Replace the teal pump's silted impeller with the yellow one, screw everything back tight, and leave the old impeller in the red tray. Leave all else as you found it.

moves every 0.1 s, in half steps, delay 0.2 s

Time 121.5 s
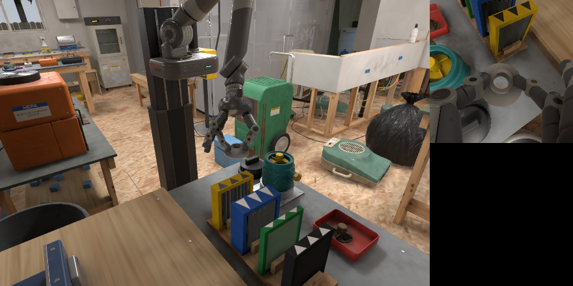C527 R519592424502572431400496494032t500472675i530598675m500527677r470594676e524455521

R597490478496474498500e506510494
R580504482496478498500
R548516489496484500500
R520516494496488500500
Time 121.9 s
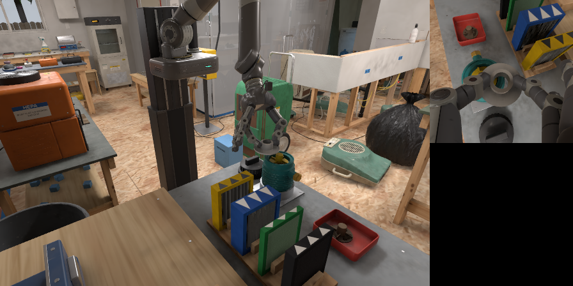C527 R541588420515571431403496475032t500472675i530598676m500527677r470594676e525457520

R506508500498494498500
hold
hold
hold
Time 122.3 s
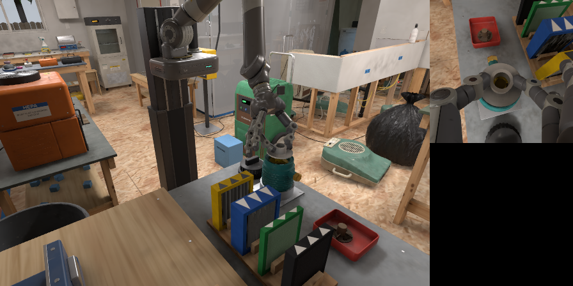C527 R546591418520570431405496468032t500472675i530598676m500527677r470594676e525459518

R500508500
R500516500
R500520500
R500518500
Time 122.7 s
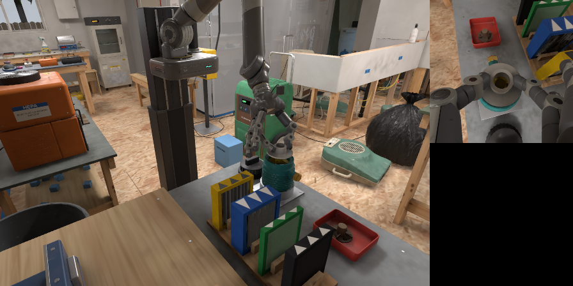C527 R546592419520570431405496468032t500472675i530598676m500527677r470594676e525460517

R498516500
R498512500
R500508500
hold
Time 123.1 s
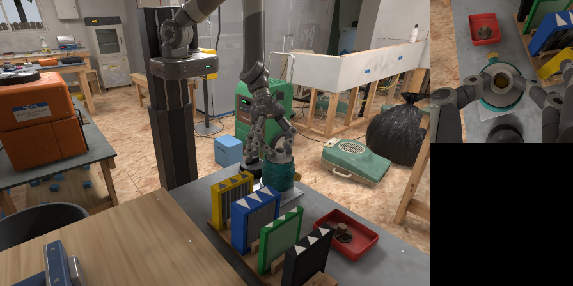C527 R546596418520570431405496468032t500472675i530598676m500527677r470594676e527462515

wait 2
Rt500506498i500499500m500490497
Rt500502499m500497499
Rt500499500i500501500m500501500
Rt500498500i500501500m500502500
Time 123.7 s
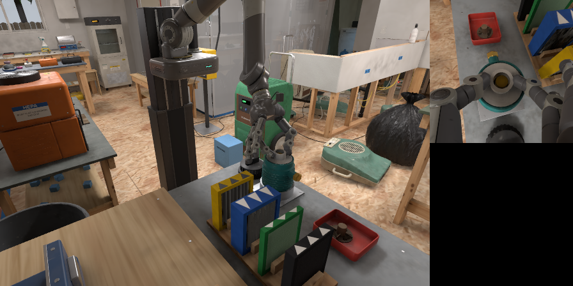C527 R546596419520569431405496468032t500471675i530596676m500527677r470594676e527463515

Rt500496500m500503500
Rt500496500m500503500
Rt500496500
Rt500496500
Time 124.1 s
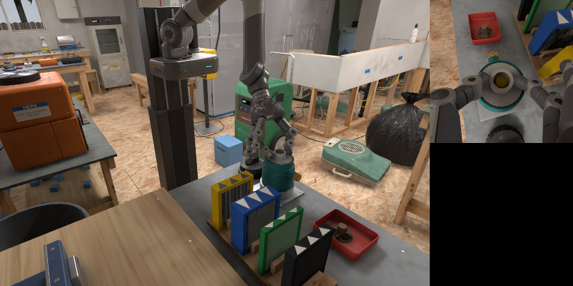C527 R546596419520569431405496468038t500469675i530598676m500530677r470594676e527463515

R500500500
R500492500t500497501
R500482500
R500466500i500510494m500501500r500511494
R500456500i500515491r500520489
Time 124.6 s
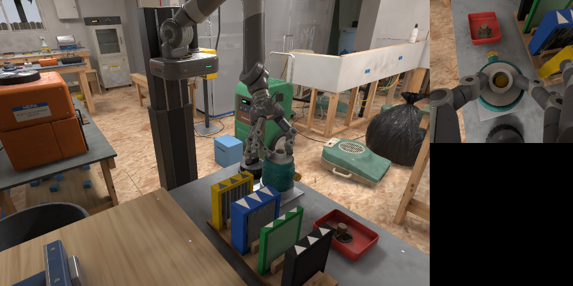C527 R546595419520570431405496468042t500466675i530598676m500531677r470594676e526461516

R500462500i500516490r500520489
R500474500i500515489m500501500r500515490
Ri500513490r500512491
Ri500510492r500509492
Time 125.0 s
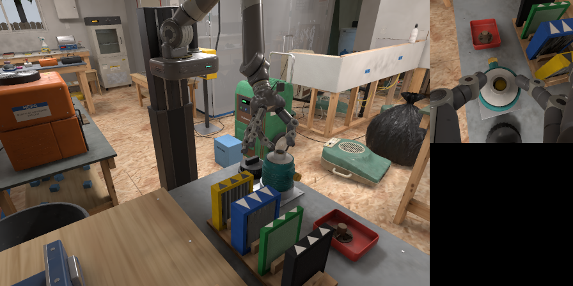C527 R546587419520570431405496468044t500465676i530612667m500532677r470613666e523456519

R500500498r500507494
Ri500503497
hold
Ri500501499
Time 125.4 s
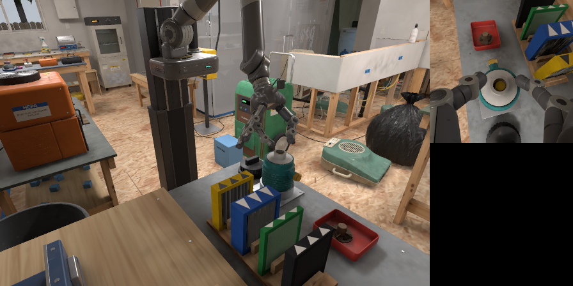C527 R546586418520570431405496468045t500465676i530623658m500533677r470623658e522455519

Rt500497502i500499501m500504502r500499501
Rt500484505i500491507m500516504r500491507
Rt500463505i500479515m500534505r500479515
Rt500449500i500471518m500549500r500472518
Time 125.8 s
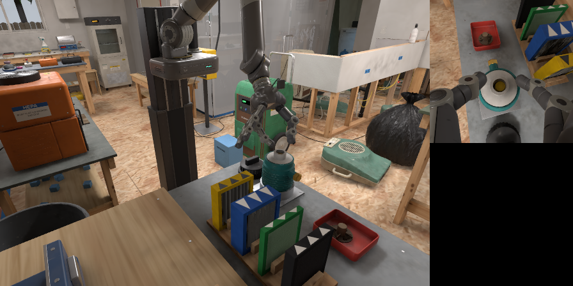C527 R546586418520570431405496468053t500461677i530623659m500537679r470622659e522455519

Rt500454496i500474515r500474515
Rt500472494m500523496
Rt500487496m500512497
Rt500496498i500497501
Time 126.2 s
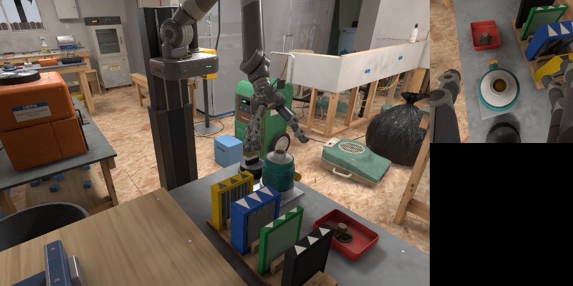C527 R546586418520570431405496468149t500411678i530593677m500584680r470593677e523455519

Rr500499500
R500492502500496504500t500508499i500491500m500492499r500491500
R500478502500488512500t500511499i500488500m500488500r500488500
R498458504501476524500i500489500r500489500
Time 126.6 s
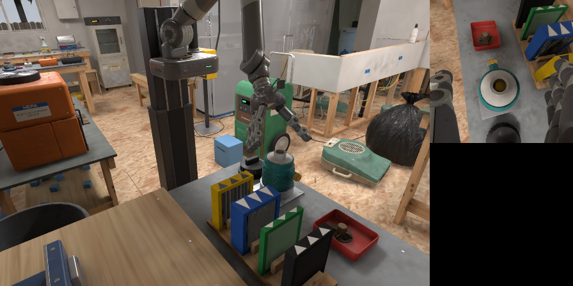C527 R546586419520570431406495467152t500409677i530588678m500589679r470588678e522455519

R494438508505462540500t500509499i500490499m500490499r500490499
R488432518507450548500t500507499i500489499m500489499r500489499
R481436528507444550500t500507500i500489500m500489500r500489500
R475446539509440548500t500507500i500495500m500495500r500495500
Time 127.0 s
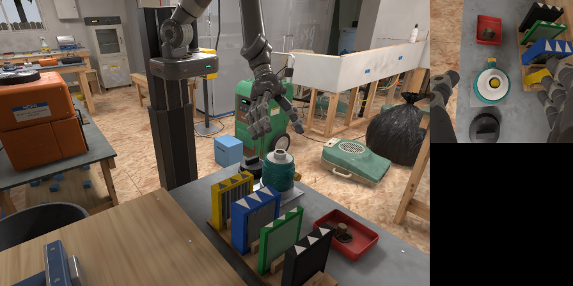C527 R545574421518577439423473443128t500422676i530573678m500573678r470573678e514445524

R469458553509440548500t500507500i500496500m500496500r500496500
R463476561509438544500t500500501i500499500m500499500r500499500
R462494567511436542500t500500501i500496500m500496500r500496500
R465512561513434540500t500503499i500499500m500499500r500499500
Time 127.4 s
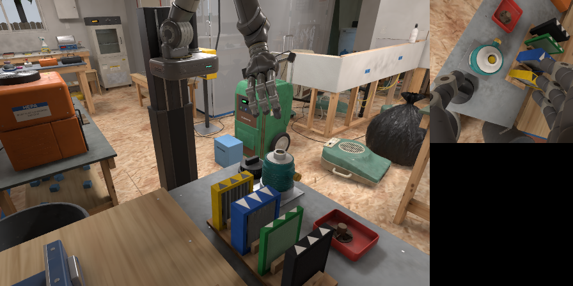C527 R538566432515586451469457415115t500428676i530567678m500567678r470567678e497433525

R471530551515434536500t500501499
R479546538515432532500t500506499i500498500m500498500r500498500
R483560528515430530500t500503499i500501500m500501500r500501500
R488570520515430528500t500503500m500501500
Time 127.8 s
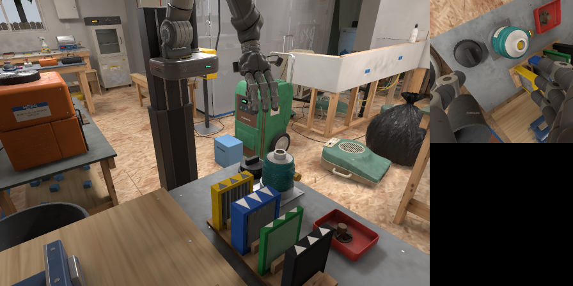C527 R532571444510593466527464411112t500430676i530565678m500565678r470565678e486431519

R494576514515428524500i500501500m500501500r500501500
R496584508517428522500
R498590502518428518500e490566402
R500592498518428514500
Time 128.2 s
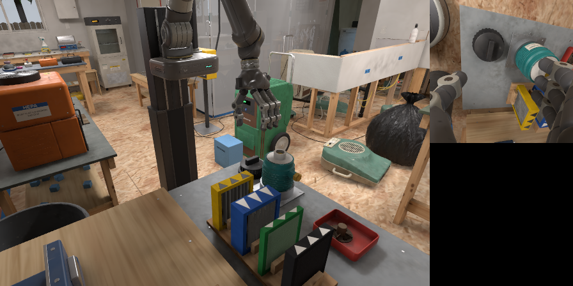C527 R530588448505598482576484437110t500432676i530565678m500566678r470566678e485440502

R500590498518430512500
R500576500516442508500
R500552500510460504500
R500528498506478500500
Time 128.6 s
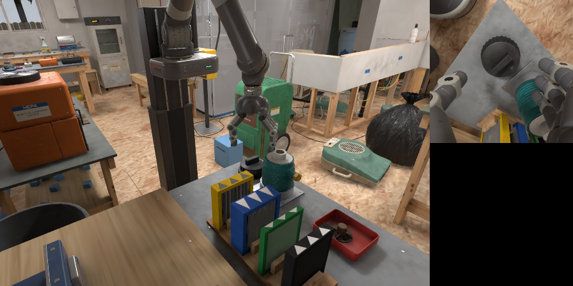C527 R530607448501600497598499481110t500432676i530565678m500566678r470565678e483457483

R500510500502492500500
hold
hold
hold
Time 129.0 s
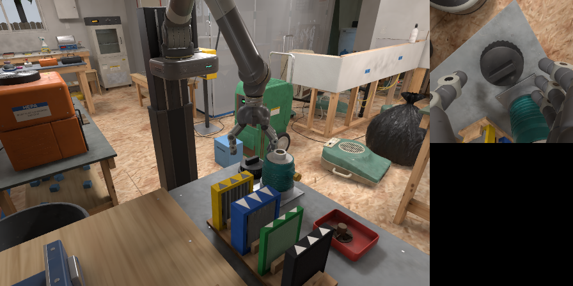C527 R530611448500600500600500491110t500432676i530565678m500566678r470565678e483461480

R500512500t500502500i500499500m500499500r500499500
R500528500t500508500i500496500m500496500r500496500
R502546500t500503500i500498500m500498500r500498500
R502556498t500508500i500495500m500496500r500496500
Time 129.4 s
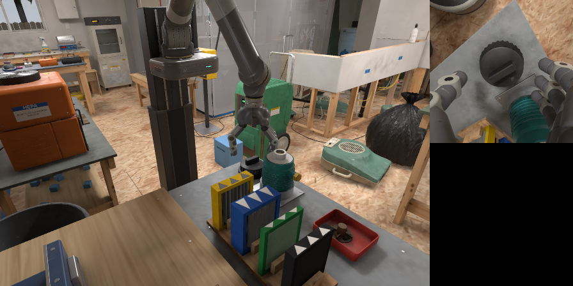C527 R530614448500600500600500491107t500434676i530565678m500565678r470565678e484463479

R502548500t500498500i500501500m500501500r500501500
R500532500500500500500i500501500m500501500
R500516500m500501500r500501500
hold
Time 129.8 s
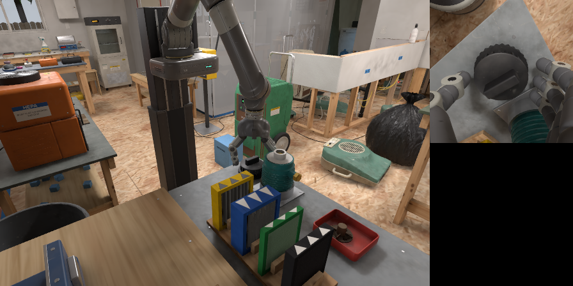C527 R530624448500600500600500491103t500437676i530563678m500563678r470563678e487470475

hold
Rt500505500i500496500m500496500r500496500
Rt500513500i500488500m500488500r500488500
Ri500488500m500488500r500488500
Rt500509500i500488500m500488500r500488500
